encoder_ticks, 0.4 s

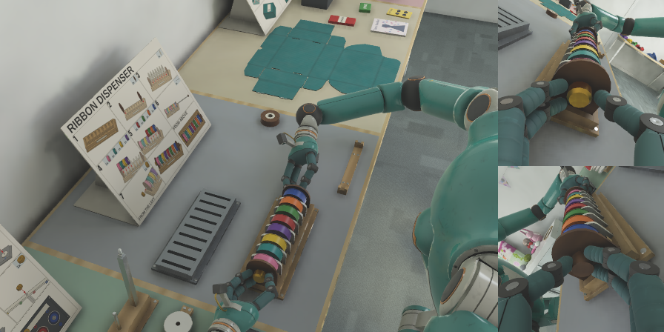R joints 57 62 -39 91 145 -66 49, 462 -108 837, -19 96 -21, 64 -4 -76, 14, tips 0 -16 144, 12 11 145, -12 18 146. L joints 41 63 -21 94 141 -67 28, 458 172 834, -4 -98 -20, -89 -5 45, 29, tips 0 23 145, 12 -22 146, -12 -23 147. Torso joints 383. Base. Camera 236 762 1750, 28 -68 -68, -93 -37 -1
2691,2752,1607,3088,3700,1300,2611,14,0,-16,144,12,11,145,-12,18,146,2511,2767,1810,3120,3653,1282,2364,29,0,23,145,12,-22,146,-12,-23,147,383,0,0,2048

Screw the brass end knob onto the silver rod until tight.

2690,2752,1606,3089,3697,1299,2607,15,0,-17,144,12,13,145,-12,19,146,2512,2767,1810,3120,3653,1281,2364,50,0,34,145,12,-33,146,-12,-33,147,383,0,0,2048
